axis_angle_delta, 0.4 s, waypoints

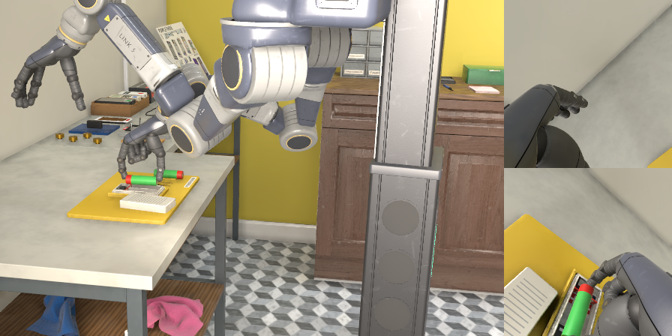R 463 -162 57, 0 0 -100, 99 14 0, 43, tips 15 8 124, 16 86 126, 7 45 63, -10 43 56, -22 42 51. L 571 -5 238, 0 0 -100, -100 0 0, 96, tips 15 12 123, 21 -106 124, 4 -106 125, -13 -107 122, -28 -104 102. Base. Camera -172 1125 489, 27 -92 -28, -96 -29 2

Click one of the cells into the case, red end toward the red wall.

right position: 0.0 0.1 -1.6; gripper: 2.8; thumb: 0.3 3.6 -0.6; index: 0.2 -3.6 -0.7; middle: 0.0 0.0 0.0; ring: -0.1 0.0 0.0; little: 0.1 -0.1 0.1
left position: 0.0 0.0 0.0
base: 0.0 0.0 0.0
